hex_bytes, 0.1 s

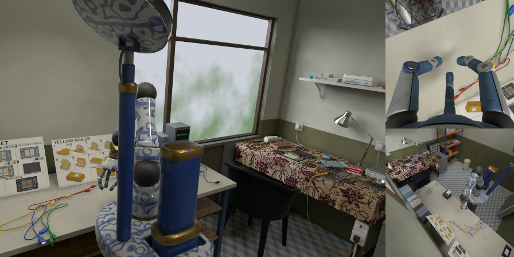R -372 690 1310, -18 96 -23, -97 -13 21, 34, tips 0 -25 146, 21 12 147, -21 12 147. Base. Camera 818, 2 26 97, 100 -9 0

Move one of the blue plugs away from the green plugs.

88B86A83C82E830731C24800800800800800800800800800800800800
